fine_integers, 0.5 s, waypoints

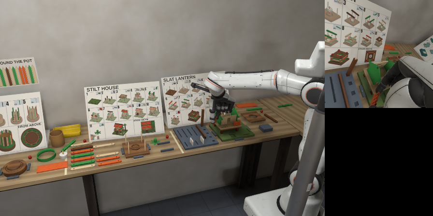R 545 167 144, 4 5 -100, 63 -77 -1, 19, tips 21 38 176, 22 92 178, 10 64 89, -14 61 80, -31 59 72. Base. Camera -592 793 871, 85 -25 -46, -29 -96 -1
54546,16723,14386,-29259,-10425,-809,1853,2107,3843,17617,2161,9215,17784,961,6436,8862,-1409,6095,7964,-3124,5933,7248,0,0,0

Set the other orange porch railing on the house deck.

54916,11790,12847,-30960,-3909,-845,320,2245,5727,17153,2370,7337,17284,961,6447,8867,-1427,6138,7936,-3031,5837,7296,7,5,-2
